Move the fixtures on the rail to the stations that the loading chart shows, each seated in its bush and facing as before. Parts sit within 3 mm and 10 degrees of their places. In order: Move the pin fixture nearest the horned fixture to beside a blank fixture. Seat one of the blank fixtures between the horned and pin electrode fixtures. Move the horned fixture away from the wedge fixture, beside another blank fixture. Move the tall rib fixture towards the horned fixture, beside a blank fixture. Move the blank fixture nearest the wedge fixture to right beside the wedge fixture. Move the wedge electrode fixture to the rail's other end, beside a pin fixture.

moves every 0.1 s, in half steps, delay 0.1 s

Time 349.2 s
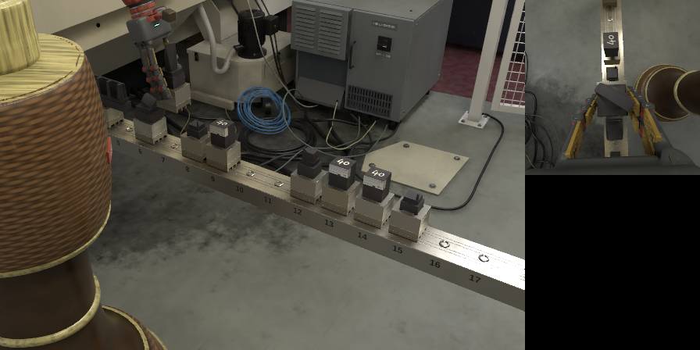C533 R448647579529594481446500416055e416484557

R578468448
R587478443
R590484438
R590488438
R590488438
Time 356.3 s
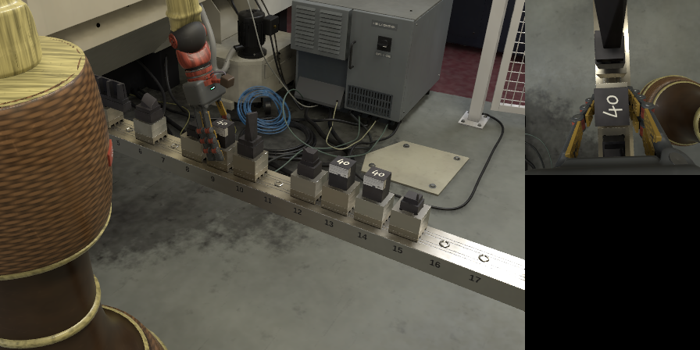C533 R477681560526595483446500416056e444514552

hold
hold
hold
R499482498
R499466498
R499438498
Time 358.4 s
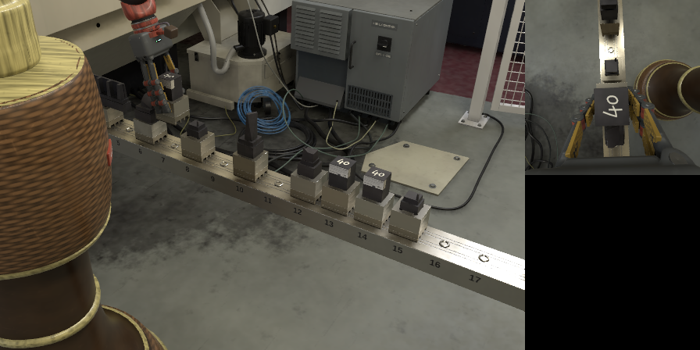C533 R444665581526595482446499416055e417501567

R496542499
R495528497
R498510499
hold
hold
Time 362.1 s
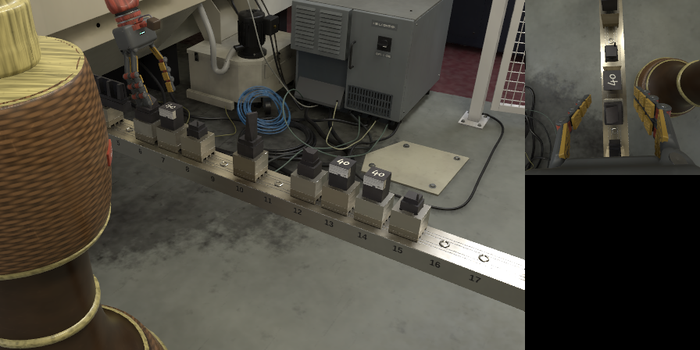C533 R432659589530593481446500416088e404496569

R472514517
R487508504
hold
hold
hold
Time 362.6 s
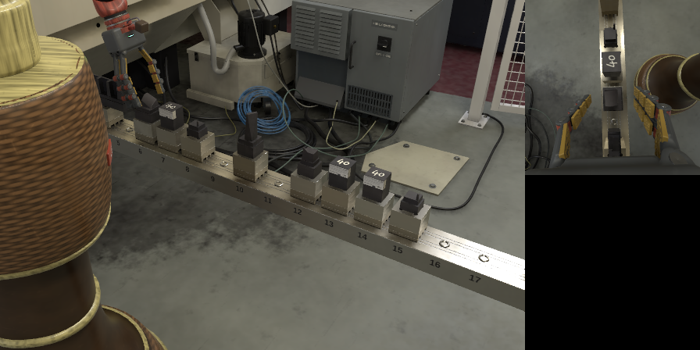C533 R427661592530593481446500416088e401498571

R498514499500500500488
R498534499
R499554498
R499562498500502500500
R499560496
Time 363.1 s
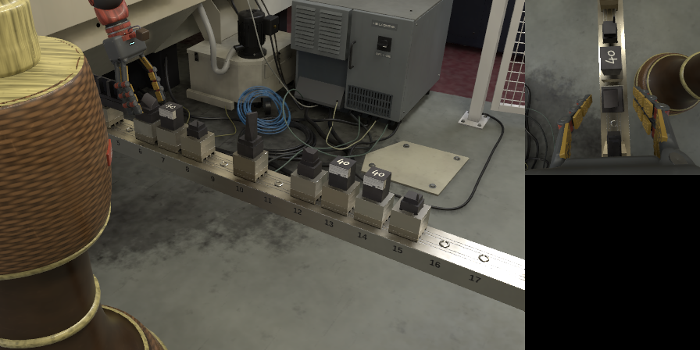C533 R427668592530593480446500416081e402504574

R499548496502500499492
R499534498
R497524497
hold
R499500498
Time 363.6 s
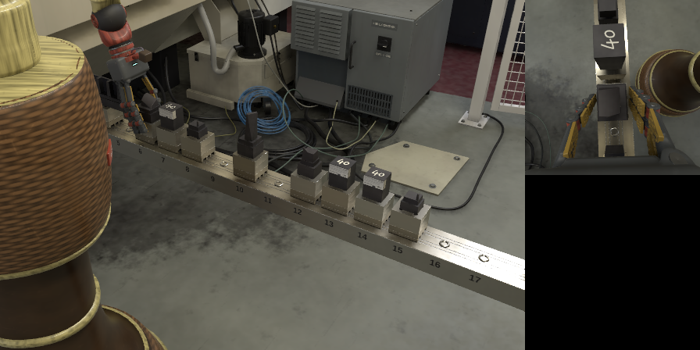C533 R427681592530593480446500416068e402516578

R500496500
R499498498500500500476
hold
hold
hold
hold
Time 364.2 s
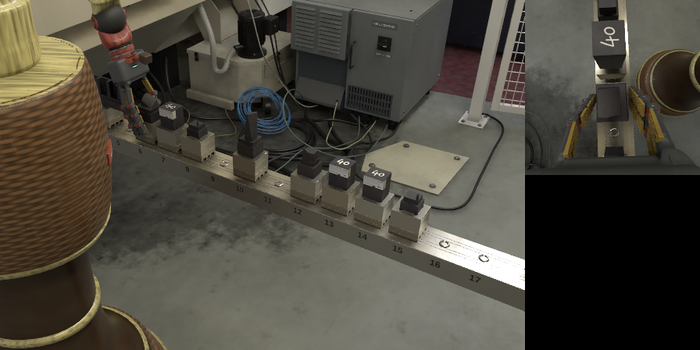C533 R427681592530593480446500416066e403516578

hold
hold
hold
hold
hold
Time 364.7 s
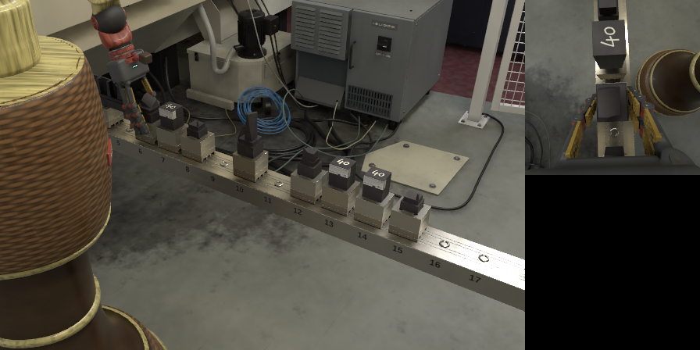C533 R427681592530593480446500416055e403516578

R499484498
R499468498
R499440498
R498418501
R498394501
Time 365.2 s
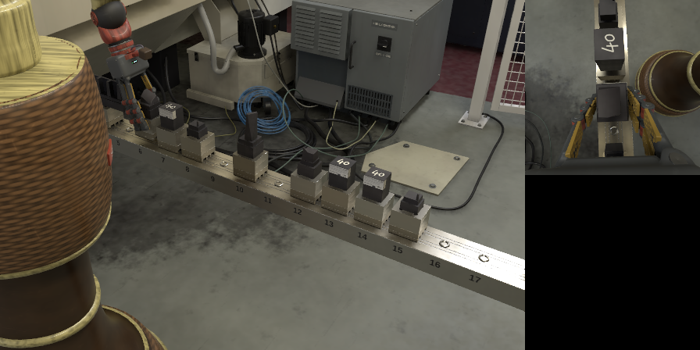C533 R427674592530593481446500416055e402507575

R501382498
R514380492
R530390481
R554410465
R575432451
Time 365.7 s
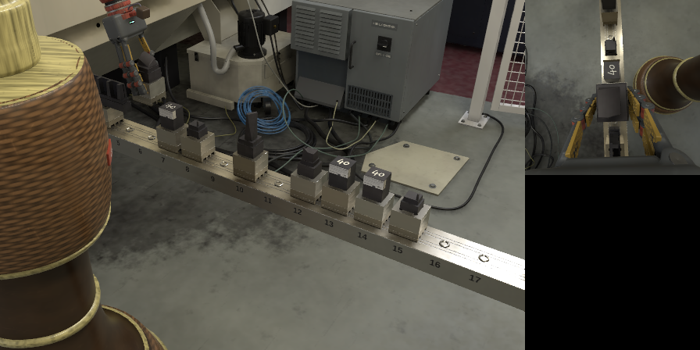C533 R430650590530594481446500416055e403488565

R589452440
R591460442
R591464440
R592464439
R592464439
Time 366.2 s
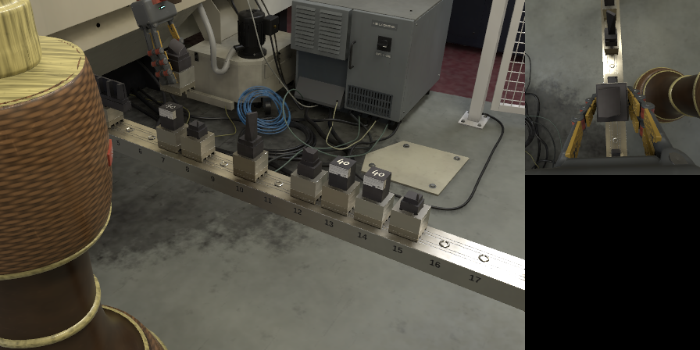C533 R454639574529594481446499416055e419477549

R592466439
R592470437
R594474439
R594478439
R596482438
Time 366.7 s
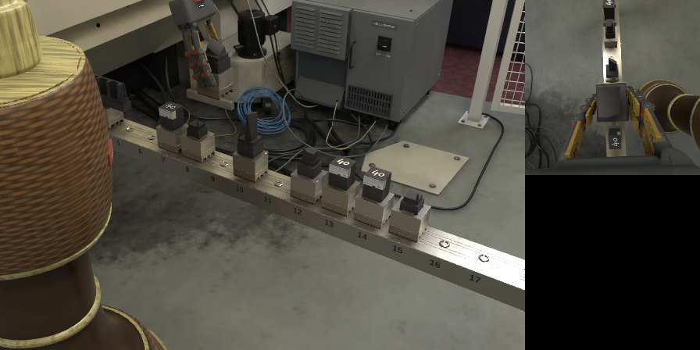C533 R479633558529594481446499416055e433473536

R596486436
R596488436
R594490439
R595492440
R594496439
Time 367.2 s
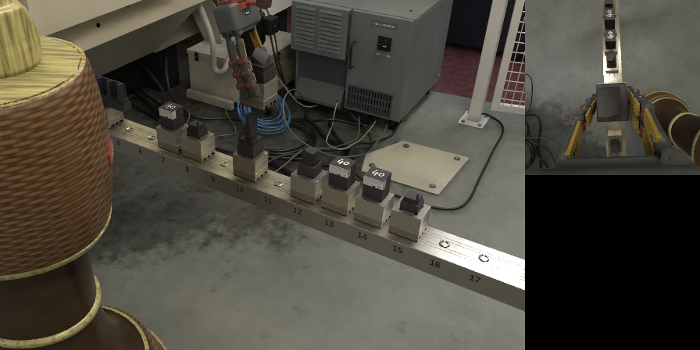C533 R501633544529594481446499416055e445474527

R596498438
R596502438
R596504438
R594506439
R594506439
